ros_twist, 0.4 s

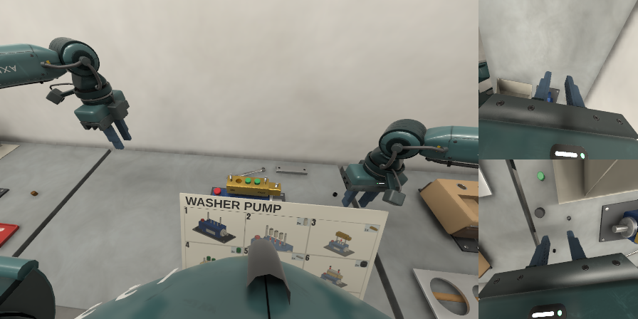R 410 -270 163, -3 0 -100, -7 100 0, 34. L 468 372 270, 0 1 -100, 100 0 0, 28. Base. Head 6 45. Camera 110 9 590, 70 8 -71, 11 -99 0

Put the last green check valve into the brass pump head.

right_twist: {linear: {x: -0.164, y: -0.114, z: -0.113}, angular: {x: 0.02, y: 0.14, z: -1.61}}
right_gripper: {position: 0.034}
left_twist: {linear: {x: 0.000, y: 0.000, z: 0.000}, angular: {x: 0.00, y: 0.00, z: 0.00}}
left_gripper: {position: 0.028}
cmd_vel: {linear: {x: 0.000, y: 0.000}, angular: {z: 0.000}}
head: {pan: 0.00, tilt: 0.00}
